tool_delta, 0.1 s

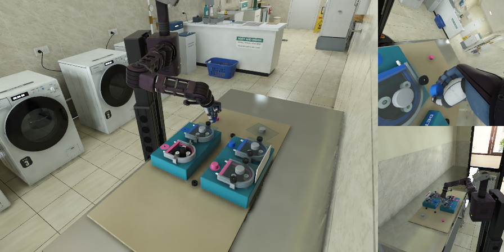R 88 543 887, 21 97 -9, 37 1 93, 21, tips 13 22 105, 20 56 105, 5 55 105, -9 35 47, -18 35 43. Base. Camera 691, -2 55 84, 100 5 0

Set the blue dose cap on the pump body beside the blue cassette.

R564490482491501460485t502515496i499491498m500494498r500500500l500500500 B500500500
